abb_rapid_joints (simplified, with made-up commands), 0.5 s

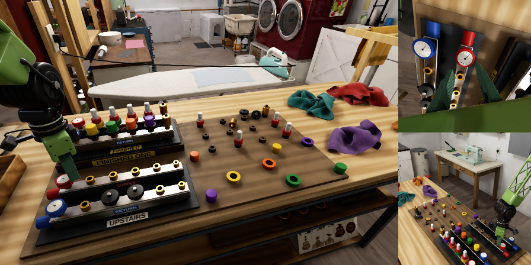R joints -14 20 128 1 33 48, 605 138 962, -1 1 -100, 58 82 0, 44. Torso joints 552. Base. Camera 302 -268 1367, 79 17 -59, 21 -98 0
MoveAbsJ [-14.0,19.8,127.5,1.0,33.3,48.3], v10, fine, tool0;
g_MoveTo 43.8;
Set_torso [552.1];
Set_base [0.0,0.0,0.0];

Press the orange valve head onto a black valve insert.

MoveAbsJ [-3.6,23.4,120.9,0.4,36.2,37.7], v300, fine, tool0;
Set_base [0.0,-0.3,0.0];
